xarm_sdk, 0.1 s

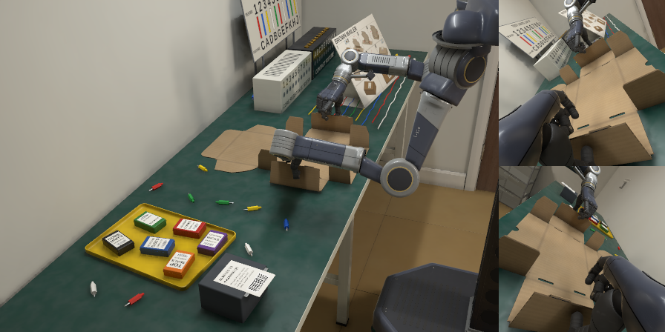R 501 -148 60, 3 27 -96, 23 94 27, 28, tips 17 17 106, 16 78 107, 6 43 74, -10 40 66, -21 39 60. L 490 202 59, 4 -27 -96, -29 92 -27, 29, tips 17 -17 106, 16 -78 107, 6 -44 74, -10 -40 66, -21 -39 59. Base. Camera -7 1482 858, 40 -77 -50, -90 -43 -5
right.set_servo_cartesian([501.1, -148.3, 60.2, 164.6, -1.8, 166.9])
right.set_gripper_position(251)
right.move_thumb(16.9, 17.3, 106.4)
right.move_index(15.9, 78.1, 107.4)
right.move_middle(6.0, 43.2, 74.3)
right.move_ring(-10.1, 40.2, 66.1)
right.move_little(-21.4, 39.1, 59.7)
left.set_servo_cartesian([489.8, 202.1, 58.9, -164.3, -2.4, -163.2])
left.set_gripper_position(253)
left.move_thumb(17.0, -17.2, 106.4)
left.move_index(16.0, -77.7, 107.5)
left.move_middle(6.0, -43.8, 74.2)
left.move_ring(-10.4, -40.1, 66.0)
left.move_little(-21.1, -39.0, 59.2)
base.move(0.0, 0.0, 0.0)

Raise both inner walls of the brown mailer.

right.set_servo_cartesian([499.6, -148.1, 61.3, 164.4, -1.8, 166.9])
right.set_gripper_position(274)
right.move_thumb(16.8, 13.8, 106.8)
right.move_index(15.3, 77.8, 107.3)
right.move_middle(6.0, 43.8, 74.8)
right.move_little(-21.0, 39.0, 59.1)
left.set_servo_cartesian([488.3, 201.6, 59.6, -164.1, -2.3, -163.2])
left.set_gripper_position(257)
left.move_thumb(16.8, -16.4, 105.6)
left.move_index(16.0, -77.8, 107.5)
left.move_middle(6.0, -43.9, 73.7)
left.move_ring(-10.2, -40.4, 66.4)
left.move_little(-20.7, -39.0, 59.1)
base.move(-0.2, 0.1, 0.0)
